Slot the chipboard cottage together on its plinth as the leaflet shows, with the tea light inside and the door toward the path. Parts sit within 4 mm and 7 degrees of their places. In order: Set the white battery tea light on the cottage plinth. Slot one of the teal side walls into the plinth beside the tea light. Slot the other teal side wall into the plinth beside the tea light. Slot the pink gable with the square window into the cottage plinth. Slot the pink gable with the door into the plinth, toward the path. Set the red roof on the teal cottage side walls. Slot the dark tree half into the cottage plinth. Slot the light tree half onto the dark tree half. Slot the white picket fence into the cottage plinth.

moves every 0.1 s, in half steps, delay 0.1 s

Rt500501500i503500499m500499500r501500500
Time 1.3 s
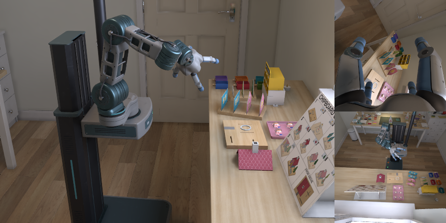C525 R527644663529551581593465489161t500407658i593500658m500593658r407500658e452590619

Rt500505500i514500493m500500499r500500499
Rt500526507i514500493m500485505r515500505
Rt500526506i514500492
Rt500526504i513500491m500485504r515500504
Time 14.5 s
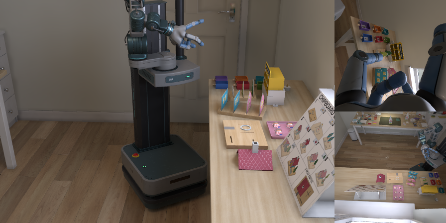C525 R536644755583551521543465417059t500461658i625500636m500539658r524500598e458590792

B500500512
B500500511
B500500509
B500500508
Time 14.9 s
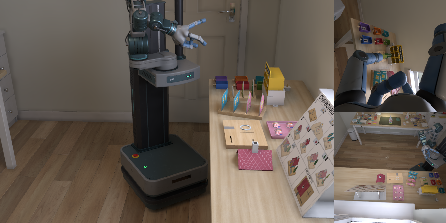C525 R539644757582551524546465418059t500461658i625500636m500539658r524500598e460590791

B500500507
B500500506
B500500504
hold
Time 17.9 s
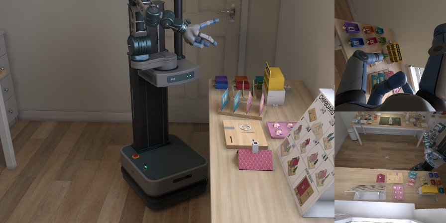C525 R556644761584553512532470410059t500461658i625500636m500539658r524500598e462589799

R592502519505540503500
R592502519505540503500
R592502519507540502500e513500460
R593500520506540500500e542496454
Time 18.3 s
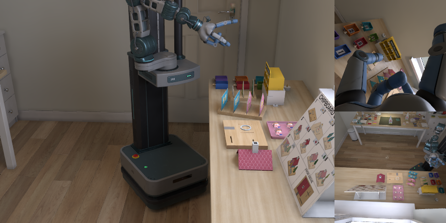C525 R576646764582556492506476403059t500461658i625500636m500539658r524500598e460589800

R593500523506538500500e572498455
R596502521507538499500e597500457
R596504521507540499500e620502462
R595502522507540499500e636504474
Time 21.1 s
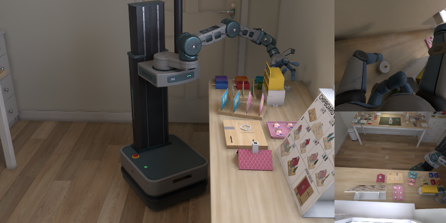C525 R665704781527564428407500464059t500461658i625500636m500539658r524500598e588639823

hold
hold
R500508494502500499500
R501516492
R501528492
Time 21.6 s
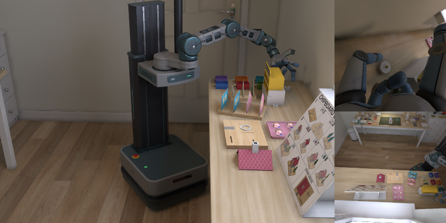C525 R665705780528564429407500464059t500461658i625500636m500539658r524500598e588640823

R502536499
R502534499
R500526500
R500516500
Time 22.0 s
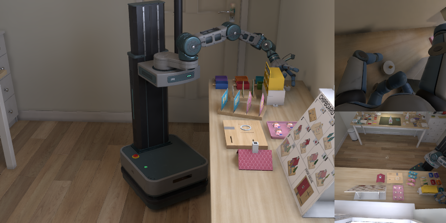C525 R666712780528564429407500464059t500461658i625500636m500539658r524500598e589644822

R498508501
R500502500
hold
R500500500
hold
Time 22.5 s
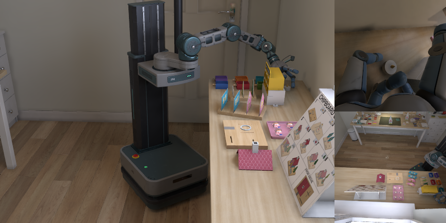C525 R666713780528564429407500464059t500461658i625500636m500539658r524500598e590645822

hold
Rt500507501m500496501
hold
Rt500508500
Rt500508499m500496501
Rm500496500
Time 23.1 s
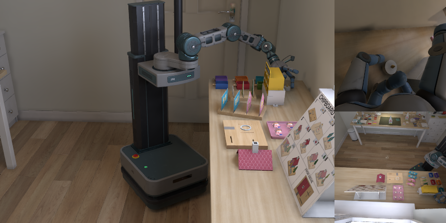C525 R666713780528564429407500464049t500468658i625500636m500536659r524500598e589645822

Rm500495500
Rm500494500
Rm500494499
Rm500494499
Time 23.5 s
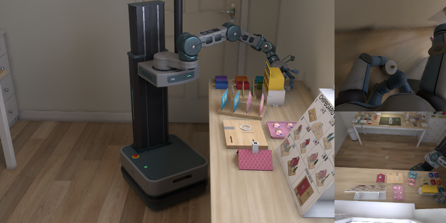C525 R666713780528564429407500464038t500474657i625500636m500531659r524500598e589645822

Rm500493498
Rm500493498
Rm500493498
Rt500502499m500493498
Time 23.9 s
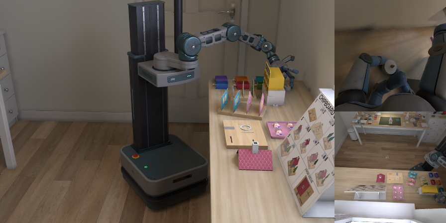C525 R666713780528564429407500464035t500473658i625500636m500526658r524500598e589645822

R500496500t500504499m500493498
R500488500t500506498m500492498
R499476498t500507497m500492497
R499460498
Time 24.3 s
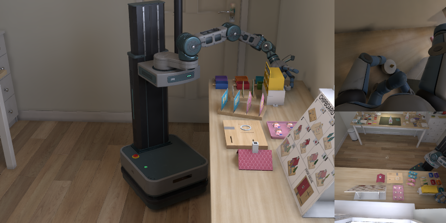C525 R666712780528564429407500464034t500472658i625500636m500525659r524500598e589644822

R497444497
R497426497t500501500m500496498
R495410491m500493497
R491396484500502500500t500501501m500491497
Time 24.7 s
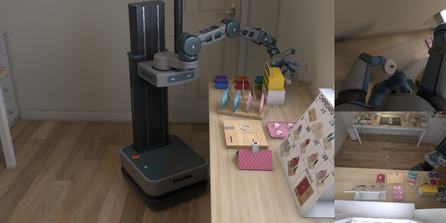C525 R665701779528564429407501464034t500473657i625500636m500526659r524500598e588637822

R490392472t500503500m500491496
R488396461500504500500t500505499m500491496
R485408445t500508497m500491496
R483422428498504501500
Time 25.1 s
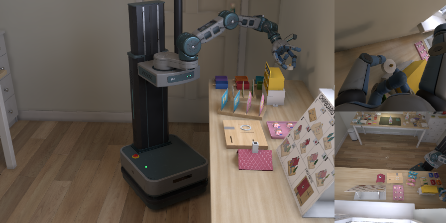C525 R663679774527565429406501465033t500471659i625500636m500523658r524500598e585625818

R481440409498506501500
R483462396500506500500
R485484392500504500500
R485500390500504500500
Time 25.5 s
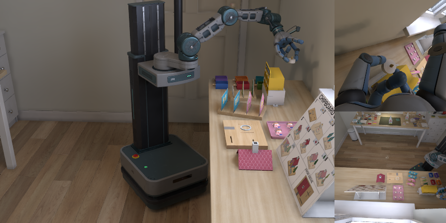C525 R660666756524565428405500468033t500472659i625500636m500524658r524500598e582619809

R486514391499506498500e495514439
R485520390499506498500e494520437
R481524391500504500500
R475524393500504500500
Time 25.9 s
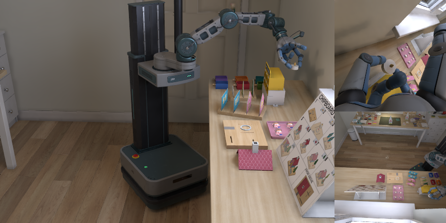C525 R656668732521564427404500472033t500472659i625500636m500524658r524500598e581621796

R469524395500504500500
R465526396499504498500
R454528400499506498500
R445528408500506500500
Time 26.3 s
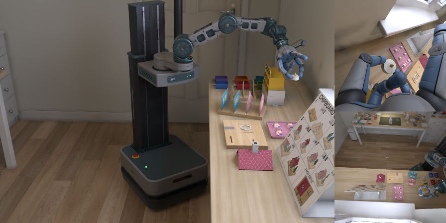C525 R650673710518564426403499476033t500472659i625500636m500524658r524500598e578624783

R436526415500506500500
R427526420502506499500
R419528427502504499500
R415528433500504500500
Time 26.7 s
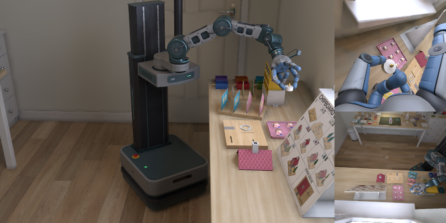C525 R637679691515565425402499480033t500472659i625500636m500524658r524500598e570624771

R410526440500506500500e438494461
R407526445500506500500
R404528448500506500500
R402528452500506500500
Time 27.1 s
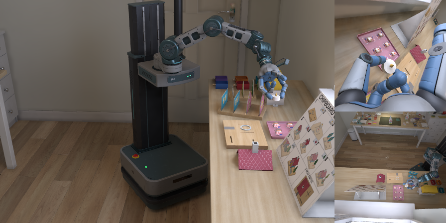C525 R618685678512564424401499484033t500472658i625500636m500524658r524500598e557622763

R405532452
R405536450503504500500
R415540449503506500500
R429544453500506500500
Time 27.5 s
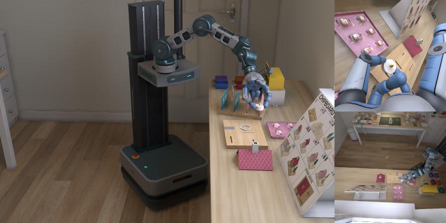C525 R597692667509565424401499488033t500472658i625500636m500524658r524500598e544620756

R446546462
R461544470500502500500
R478536480
R492528491
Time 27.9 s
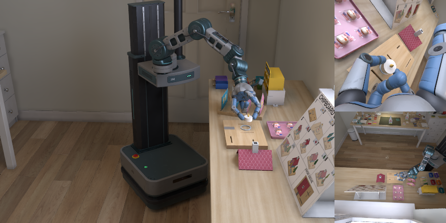C525 R585702659506565424400499491033t500472658i625500636m500524658r524500598e539623750

R497518497
R499510498
R499504498
R500502500
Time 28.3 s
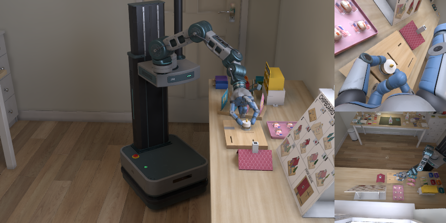C525 R584706657506565424400499491033t500472658i625500636m500524658r524500598e540625749

hold
hold
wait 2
R497502500500500497500
R497502500502500493500
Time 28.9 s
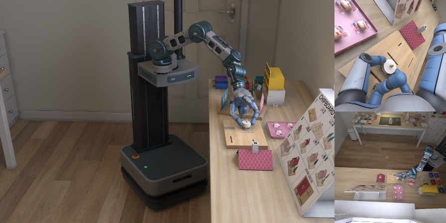C525 R584706657507565424400499491033t500472658i625500636m500524658r524500598e540626749

R496502498502500493500
R499502498500500494500
R499504498
R500506500
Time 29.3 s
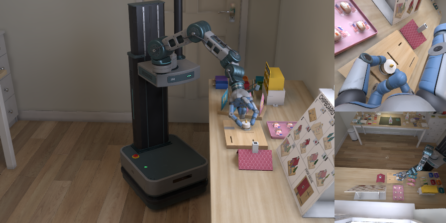C525 R583707657509565424400504491033t500472658i625500636m500524658r524500598e538625748

R500508500
R501508502
R500508500
R500508500
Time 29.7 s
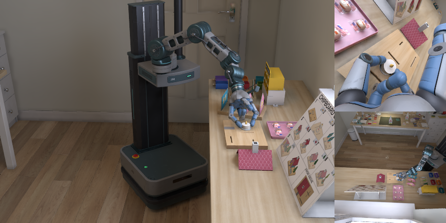C525 R583709657509565424400504491033t500472658i625500636m500524658r524500598e538626748

R500504500
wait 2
Rt500495498m500504499
hold
Rt500495498
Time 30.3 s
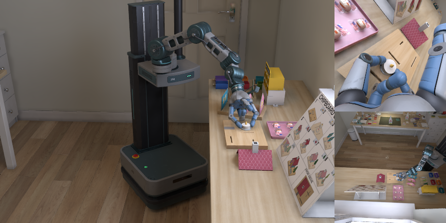C525 R583709657509565424400504491034t500471658i625500636m500524658r524500598e538626748

Rt500492500m500504499
Rt500492501m500505500
Rt500495501m500506500
Rm500507501
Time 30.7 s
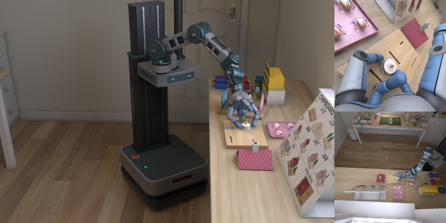C525 R583709657509565424400504491048t500462657i625500636m500529656r524500598e538627748

Rm500507501
Rm500506501
hold
hold
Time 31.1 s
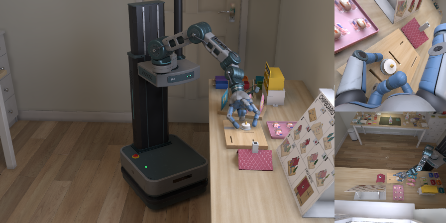C525 R583709657509565424400504491057t500461657i625500636m500537657r524500598e538627748

R500490500
R500480500
R500464500
R500454500
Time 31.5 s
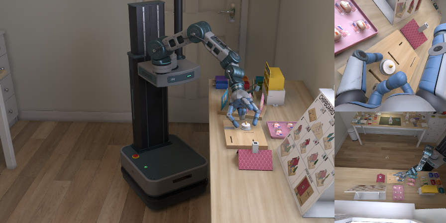C525 R583707657509565424400504491059t500461657i625500636m500539658r524500598e538625748

R500456500e488484508
R498470501
R500484500
hold
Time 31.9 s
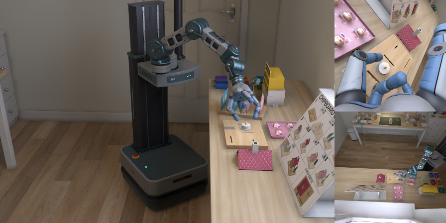C525 R583699657510565424400504491059t500461657i625500636m500539658r524500598e535622750

hold
hold
R497488503t500505500i471500519m500494500r487500531
R496474508498500504500t500511500i456500521m500487500r452500559
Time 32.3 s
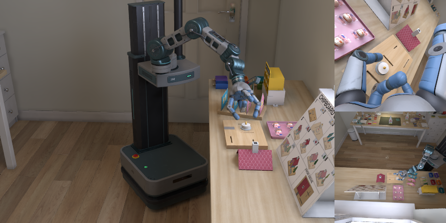C525 R583698657509565424400504491059t500461657i625500636m500539658r524500598e535621750

R495462522498500513500t500511500
R497460539497500521500t500510500i475500507m500494500
R491464557495500531500t500505500i484500501m500496499
R487468571494500536500t500503500i487500500
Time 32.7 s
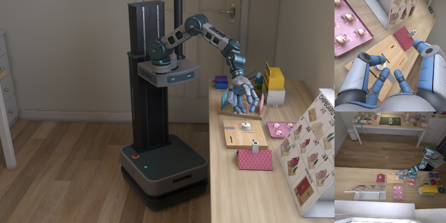C525 R582691661504564423401496491036t500472657i584500657m500527658r482500655e536617754

R485474584497500539500i488500500m500497500
R483480591500500540500i488500500
R481484598502502540500i487500500
R479488605503502537500i488500500
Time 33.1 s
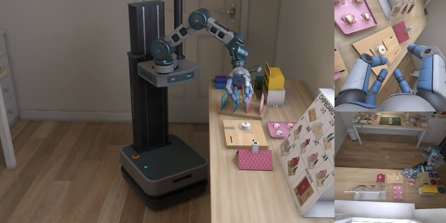C525 R578686678489561422405470490031t500475657i569500657m500525657r476500657e541612764

R480492609503502534500i488500500
R477494609503504529500i488500500
R478498600504504520500i488500500
R480502591503502513500i488500500
